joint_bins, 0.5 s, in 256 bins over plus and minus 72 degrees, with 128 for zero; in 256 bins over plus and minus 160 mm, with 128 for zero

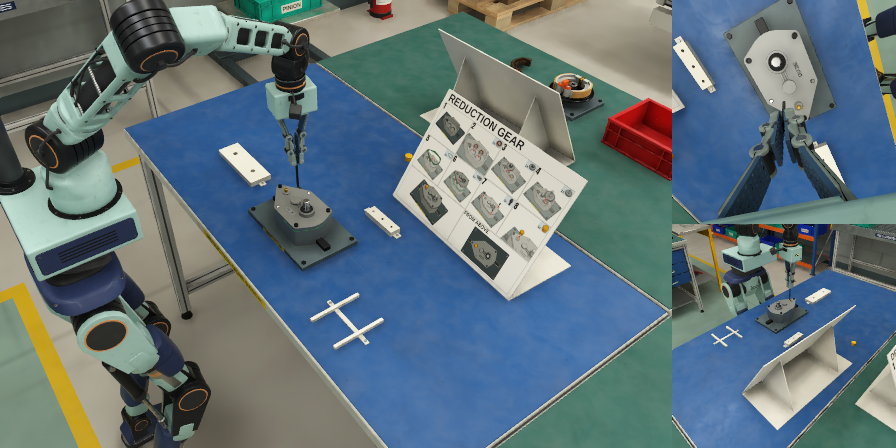R joints 65 43 69 108 -46 63 -56, 473 -116 187, 0 -1 -100, -98 19 0, 4. Torso joints 423. Base. Camera -128 -1152 1057, 42 61 -67, 82 -57 -1

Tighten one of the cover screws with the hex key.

122 123 125 136 131 121 149 0 128 128 128 128
